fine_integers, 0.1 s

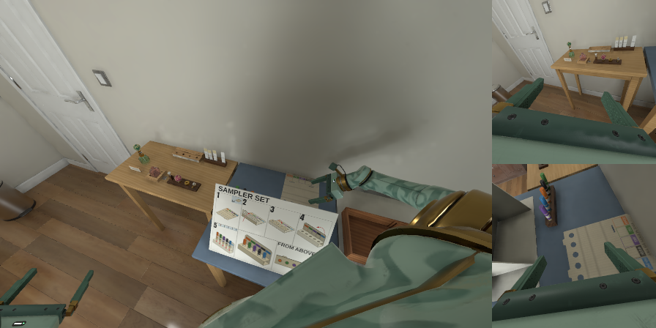R 349 -518 122, 51 48 -72, 66 -75 -4, 110. L 416 347 226, 92 -28 -29, -38 -83 -42, 110. Base. Head -28 45. Camera 98 -38 744, 62 -33 -71, -47 -88 0
34851,-51825,12170,-25059,-9160,-9901,11000,41629,34667,22612,-22789,8893,-18191,11000,0,0,0,-4884,7850

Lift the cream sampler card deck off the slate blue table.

34883,-51832,10216,-25060,-9150,-9910,11000,41647,34662,20660,-22787,8889,-18200,11000,17,-4,5,-4874,7850
